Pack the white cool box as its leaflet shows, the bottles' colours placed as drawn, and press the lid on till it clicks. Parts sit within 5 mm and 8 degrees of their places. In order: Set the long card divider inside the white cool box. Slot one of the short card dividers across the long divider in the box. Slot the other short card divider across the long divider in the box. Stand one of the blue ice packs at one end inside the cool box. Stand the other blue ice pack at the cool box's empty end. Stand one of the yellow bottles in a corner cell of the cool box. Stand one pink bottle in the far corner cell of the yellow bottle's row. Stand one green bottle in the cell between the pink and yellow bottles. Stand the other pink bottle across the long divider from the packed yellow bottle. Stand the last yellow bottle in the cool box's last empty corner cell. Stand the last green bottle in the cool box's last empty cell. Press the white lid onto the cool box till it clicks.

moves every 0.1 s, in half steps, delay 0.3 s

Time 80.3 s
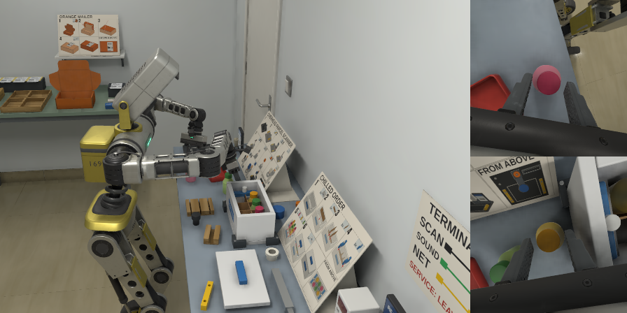C527 R513741662534594505516500401046e484681588 L457741706488594468406499535046e404687765

L500500500
R500500500501500499460 L500500500500500500460
R500500500501500499460 L500500500500500500460
R500500500500500500463 L500500500500500500469
hold
R500498500
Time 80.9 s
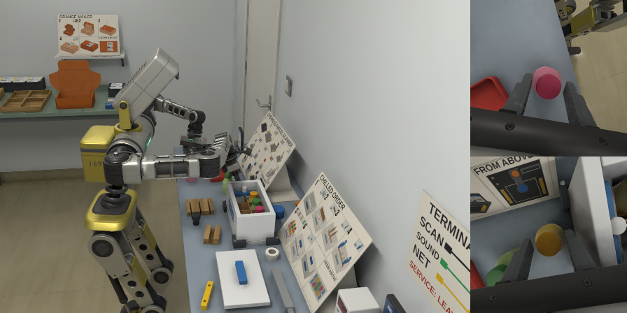C527 R513742662534594506516500401037e484682588 L457742706488594468406500535031e404687765

R500486500
R500468500 L500498500
R500448500 L500486500
R499432499 L500470500
R499406499500506500500 L500450500
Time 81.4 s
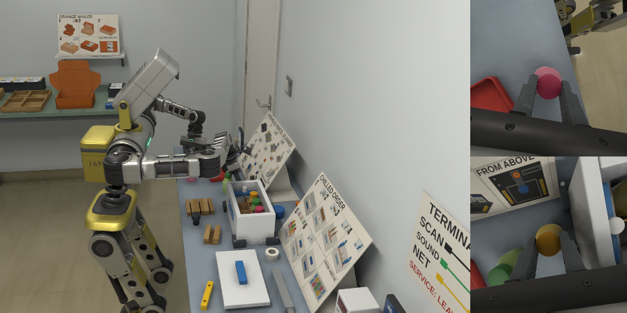C527 R513740662534594506517500401031e484681588 L457742706488594468406499535031e404687765

R500384497500512500500 L501432499500496500500
R497376483500518500500 L510410487500474500500
R491386460500520500500 L524398470500448500500
R484422422500520500500 L549418436500438500500
R477462390500518500500 L572450405499438501500
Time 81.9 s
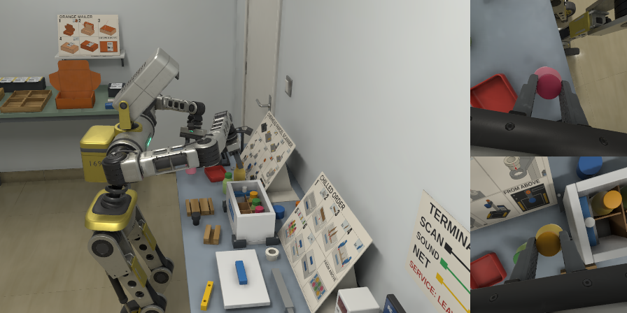C527 R513716662534594504511500401031e482670588 L457730705489594468405500531031e404687765

R476490371500518500500 L585468390499438501500
R473502369499518501500 L585472390499438499500e627414457
R470506369499516501500 L583472391499440499500e623410439
R470508369499516501500 L585472392499440499500e617412419
R470510369500516500500 L586472391499438499500e609418402
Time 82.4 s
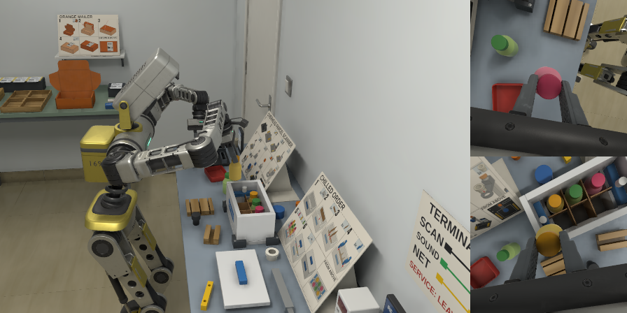C527 R507702636535594498493501400031e480661569 L473713684507594468403499475031e426674763

R470510369500518500500 L585472392499438499500e596426387
R470508369499518501500 L585472392499438499500e582434375
R471508370499516501500 L583472394500438497500e569444366
R471508373499516501500 L583474397500440497500e555454360
R473508380499514501500 L576480404499442499500e542470364
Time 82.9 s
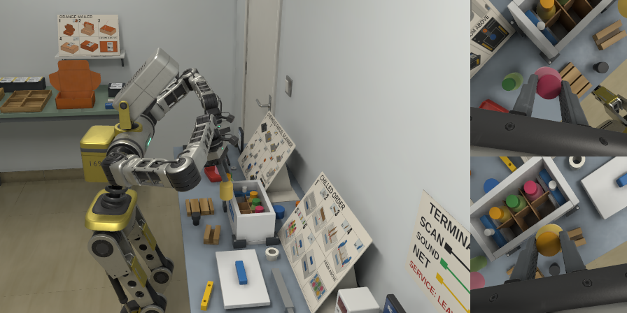C527 R500703605535594494479501402031e469664538 L493706658522594476427499431031e456652739

R479506408500512500500 L554506435499450499500e527488400
R484504439500508500500 L530532470500462497500
R491500472 L514528494500478497500
L506510500
R500500500
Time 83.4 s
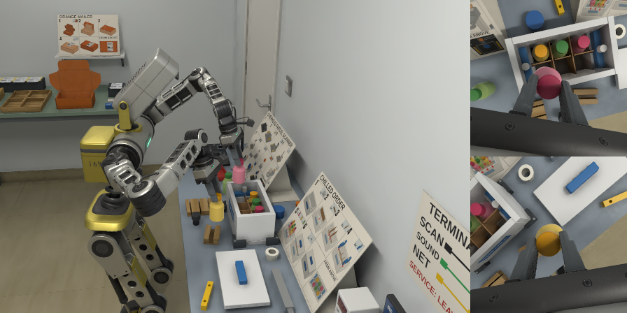C527 R492706571533594489465501406031e446671515 L512703632532594492476500403031e470641705

hold
hold
hold
L500516500
L501534499499500501500
L499548499
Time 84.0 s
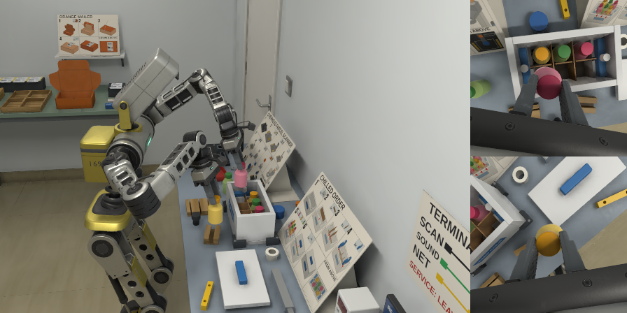C527 R492706569532594488465500406031e442672513 L514705631533594494482500402031e471642702

L497552500
L494554500e510514496
L497554500e508514494
L499558501e511520494
L499562501e516526493
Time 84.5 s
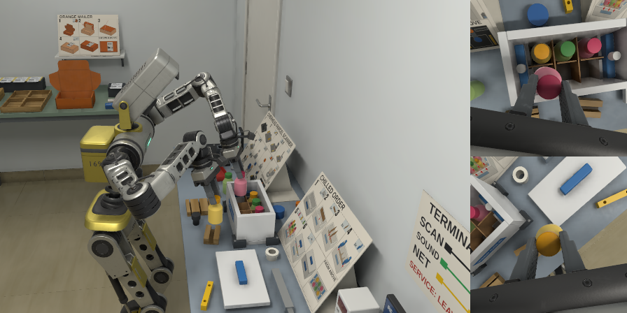C527 R492706569532594488465500406031e443672513 L513716631533594493482499402031e473646701

L500564500e516526490
L500562500e513526490
L500546500e510522493
L499528499e507514496
R500498500 L500512500e503506497
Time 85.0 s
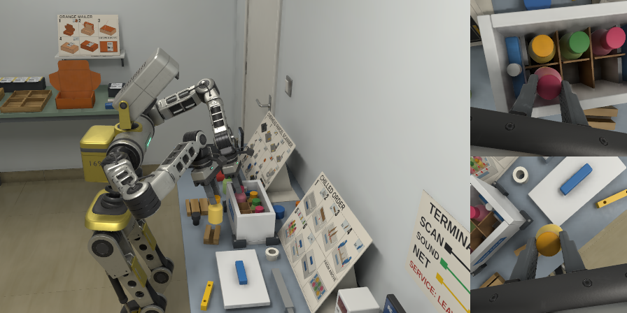C527 R492706569532594488465500406031e443672513 L513733631533594493482499402031e477652699

L497506500500502500500e500502500
hold
hold
L496502501500500500515
hold
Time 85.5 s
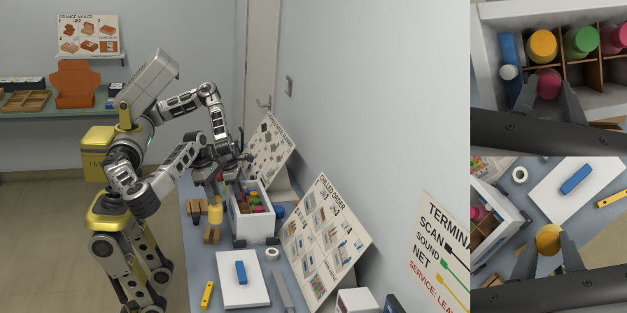C527 R492706569532594488465500406031e443672513 L514738631533594492482499402031e478655698

hold
hold
L494498497
L496484496
L496466496
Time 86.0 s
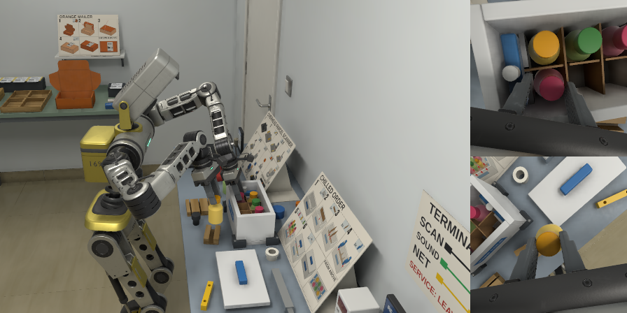C527 R492706569532594488465500406031e443672513 L514738632533594492483498402045e478655698

L494446497
R501498504 L497432506501500501500
R518498524500492500500 L493432527503498511500e480470528
R537498548500480500500 L486444554504496518500e479476544
R558500578500466500500 L479478586504496521500e479494569
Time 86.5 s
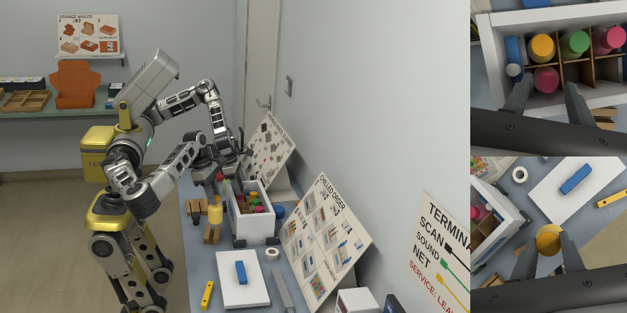C527 R492706569532594488465500406031e442672513 L513730631533594493482499402046e477652699

R575498600500456500500 L473510609504496521500e478510588
R585496610500452500500 L471526620504494521500e473518592
R581496609500454500500 L468530620504494521500e468522589
R562498585500464500500 L469528613503494520500e462524584
R543498556500476497500 L470524606504496518500e462524572
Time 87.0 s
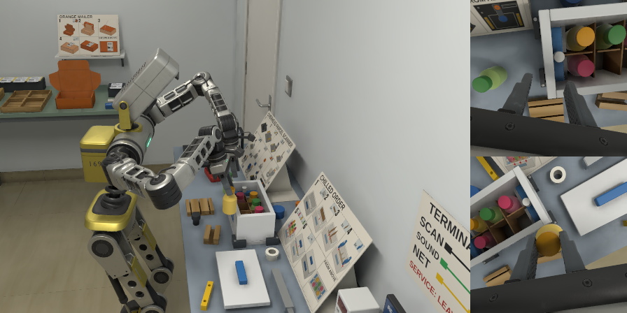C527 R506705587534594497492500400031e456670523 L508723652517598497486499401046e471649715

R523498528500486497500 L478518582504496516500e469522554
L486512554503498511500e479514533
L493506527
hold
hold
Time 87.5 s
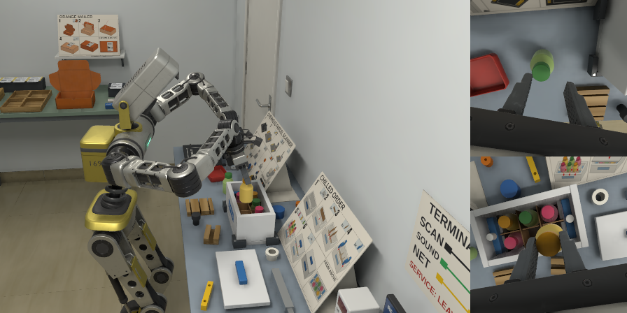C527 R519705604534594505517499401031e470669537 L501729679501600500490500400046e462655736

hold
hold
R499516499501500501500 L501516499500498500500
R499534499 L500534497
R499548499 L500546497
R496554499501500499500 L500546500
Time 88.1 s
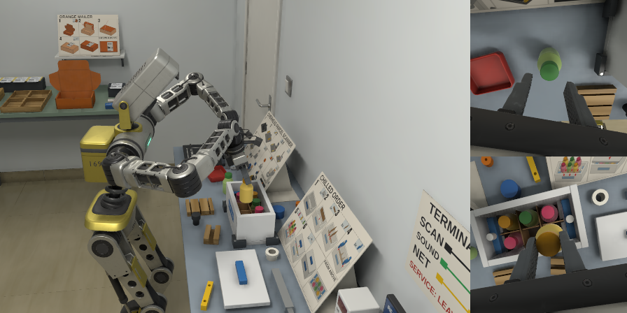C527 R519705604534594505516500401031e470669537 L500730681500600500490500401046e460656737

R496554499 L500542500
R496554499 L500534500499498499500
R499558501 L500518500
R500562500
R500564500 L500500500
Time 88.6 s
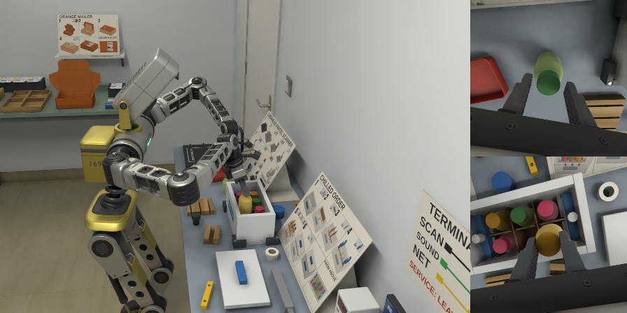C527 R518719603534594506517501401031e469675535 L501741680500600500491500400046e463661737

R501560499
R500546500
R500530500
R499514501
hold
